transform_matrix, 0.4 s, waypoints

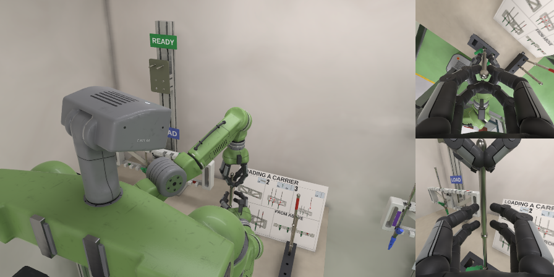R 597 -89 321, 86 51 0, 51 -86 0, 18, tips 19 -17 147, 18 17 147, -18 17 147, -18 -17 147. L 587 -96 409, 0 0 -100, 56 -83 0, 6, tips 19 9 146, 18 -12 146, -18 -6 146, -18 4 146. Base. Camera -293 -333 1056, 83 33 -46, 38 -93 2
right matrix: -0.001 0.508 0.861 0.597 0.003 -0.861 0.508 -0.089 1.000 0.003 -0.001 0.321; gripper: 0.018; thumb: 0.019 -0.017 0.147; index: 0.018 0.017 0.147; middle: -0.018 0.017 0.147; ring: -0.018 -0.017 0.147
left matrix: 0.828 0.560 0.002 0.587 0.560 -0.828 -0.001 -0.096 0.001 0.002 -1.000 0.409; gripper: 0.006; thumb: 0.019 0.009 0.146; index: 0.018 -0.012 0.146; middle: -0.018 -0.006 0.146; ring: -0.018 0.004 0.146
base: 0.000 0.000 0.000

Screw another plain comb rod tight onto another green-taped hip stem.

right matrix: 0.000 0.508 0.861 0.598 0.003 -0.861 0.508 -0.089 1.000 0.003 -0.001 0.322; gripper: 0.019; middle: -0.018 0.018 0.147
left matrix: 0.951 0.309 0.001 0.585 0.309 -0.951 -0.001 -0.091 0.000 0.001 -1.000 0.410; gripper: 0.000; thumb: 0.019 0.000 0.142; index: 0.018 0.002 0.140; middle: -0.018 0.007 0.139; ring: -0.018 -0.011 0.138
base: 0.000 -0.001 0.000
